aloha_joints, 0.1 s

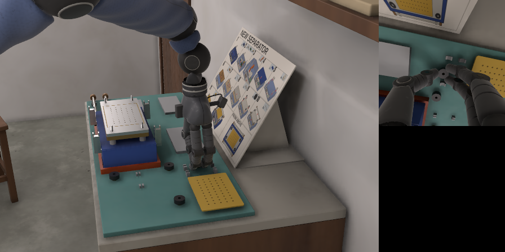R joints 121 25 -125 100 -65 23 -118, 790 -130 35, 0 -1 -100, 18 -98 1, 13, tips 0 -18 176, 15 18 177, -15 17 179. Torso joints 525. Base. Camera 577 -1286 650, 15 90 -41, 98 -18 -2
[2.113, 0.438, -2.184, 1.754, -1.133, 0.406, -2.067, 0.08, 0.000, -0.018, 0.176, 0.015, 0.018, 0.177, -0.015, 0.017, 0.179, 0.525, 0.000, 0.000, 0.000]

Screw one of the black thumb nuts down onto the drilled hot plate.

[2.123, 0.439, -2.177, 1.756, -1.139, 0.417, -2.069, 0.00, 0.000, -0.011, 0.174, 0.015, 0.011, 0.175, -0.015, 0.006, 0.175, 0.525, 0.000, 0.000, 0.000]
